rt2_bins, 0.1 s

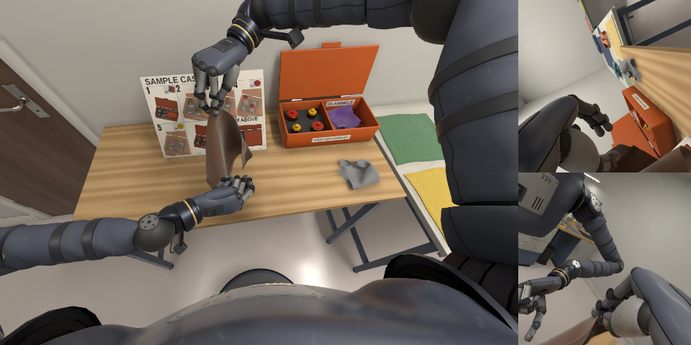R 471 40 1232, -32 35 -88, -59 65 47, 0, tips 14 43 124, 24 45 124, 6 51 126, -10 43 56, -22 42 50. L 388 12 1066, 90 -34 -29, 35 94 0, 28, tips 15 -26 124, 23 -68 126, 6 -69 125, -10 -40 67, -21 -39 60. Base. Head -8 58. Camera 119 -10 1525, 52 -7 -85, -14 -99 0

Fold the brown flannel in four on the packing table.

0 128 128 128 128 128 128 254 128 128 128 128 128 128 128 128 128 128 128 128 128 128 128 134 126 129 129 128 134 182 128 128 128 128 128 128 128 128 128 128 128 128 128 128 128 128 128 128 128 128
